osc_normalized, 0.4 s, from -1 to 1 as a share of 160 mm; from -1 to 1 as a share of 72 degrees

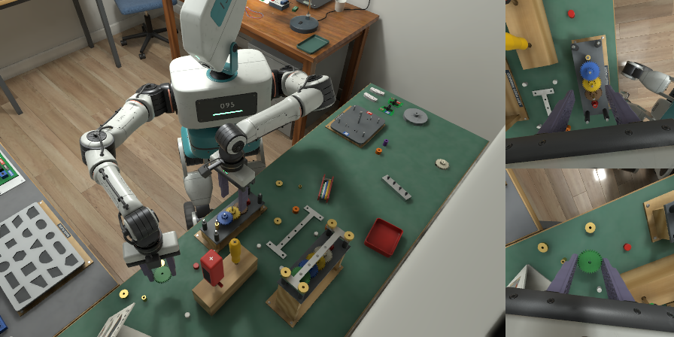R 595 -278 76, 0 1 -100, -4 100 1, 49. L 442 -43 142, -1 1 -100, -84 -54 0, 64. Base. Camera 1072 -152 1029, -63 17 -76, 24 97 2

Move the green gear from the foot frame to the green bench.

[0.054, -0.077, -0.280, -0.002, 0.006, -0.363, 0.38, 0.067, -0.171, -0.241, 0.000, 0.000, 0.000, 0.00, 0.000, 0.000, 0.000]
